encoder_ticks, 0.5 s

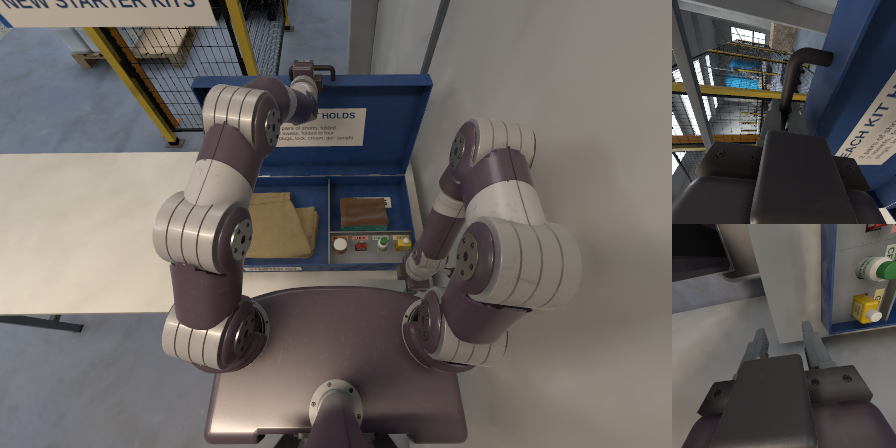R joints 7 17 63 117 0 -16 -98, 225 -210 967, -1 0 -100, 100 1 -1, 50. L joints -13 39 24 68 24 -33 -109, 755 79 1280, 98 0 -19, -19 1 -98, 14. Torso joints 891. Base. Head 0 62. Camera 11 -1 1747, 46 0 -89, 0 -100 0
2130,2242,2760,3381,2050,1863,937,50,1900,2494,2322,2823,2326,1674,811,14,891,0,0,2048,2047,2754

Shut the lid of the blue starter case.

2129,2242,2761,3381,2050,1861,937,50,1886,2396,2387,2931,2298,1581,858,10,891,0,0,2048,2047,2754
